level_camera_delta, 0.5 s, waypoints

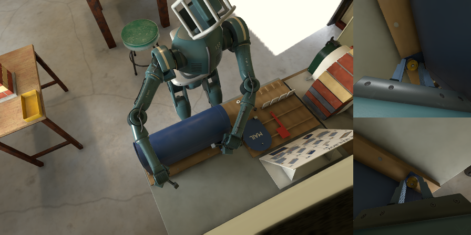R -188 1229 304, -12 95 27, -36 21 -91, 34. L 167 1229 467, -13 96 26, 11 -25 96, 34. Base. Camera 2023, -8 87 48, 100 9 0

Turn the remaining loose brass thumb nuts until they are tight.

R500500500496532509490 L500500500496532508490 B500500500
